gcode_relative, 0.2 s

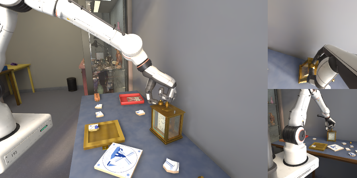R 729 162 135, -1 0 -100, 100 2 -1, 7, tips 25 46 154, 26 85 156, 9 63 92, -14 60 82, -31 58 74. Base. Camera 627 -439 398, -4 95 -30, 100 4 -1

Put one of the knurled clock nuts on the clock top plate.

G91 G1 X-0.2 Y0.7 Z0.0 A0.0 B0.1 C-0.9 S0.0
